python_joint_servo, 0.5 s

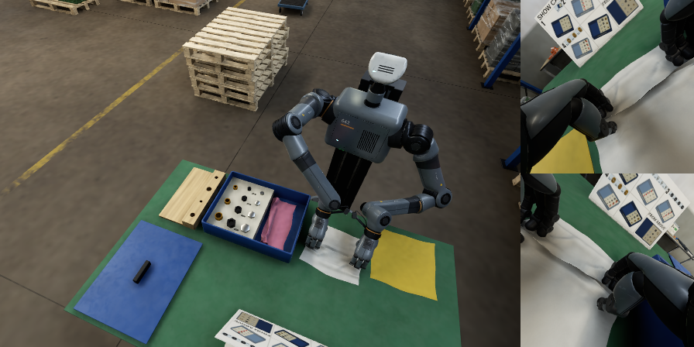R joints 101 29 -114 99 -128 52 -71, 501 29 856, 1 0 -100, 100 9 1, 26, tips 16 25 123, 25 69 124, 6 68 124, -14 68 121. L joints 1 43 -34 124 5 -73 55, 492 201 857, 2 0 -100, -100 -9 -2, 19, tips 17 -30 123, 25 -67 125, 6 -63 124, -14 -59 121. Torso joints 683. Base. Camera 1149 79 1985, -58 -31 -76, -51 86 3
right.servo_j([1.764, 0.499, -1.993, 1.723, -2.237, 0.901, -1.242])
right.gripper.move(0.026)
right.move_thumb(0.016, 0.025, 0.123)
right.move_index(0.025, 0.069, 0.124)
right.move_middle(0.006, 0.068, 0.124)
right.move_ring(-0.014, 0.068, 0.121)
left.servo_j([0.020, 0.743, -0.591, 2.166, 0.082, -1.275, 0.956])
left.gripper.move(0.019)
left.move_thumb(0.017, -0.030, 0.123)
left.move_index(0.025, -0.067, 0.125)
left.move_middle(0.006, -0.063, 0.124)
left.move_ring(-0.014, -0.059, 0.121)
torso.move(0.683)
base.move(0.000, 0.000, 0.000)

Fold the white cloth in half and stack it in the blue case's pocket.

right.servo_j([1.758, 0.493, -1.995, 1.716, -2.241, 0.900, -1.240])
right.gripper.move(0.014)
right.move_thumb(0.018, 0.033, 0.122)
right.move_index(0.025, 0.063, 0.123)
right.move_middle(0.006, 0.065, 0.124)
right.move_ring(-0.014, 0.062, 0.121)
left.servo_j([0.022, 0.743, -0.592, 2.157, 0.088, -1.273, 0.953])
left.gripper.move(0.018)
left.move_thumb(0.017, -0.029, 0.124)
left.move_index(0.026, -0.064, 0.124)
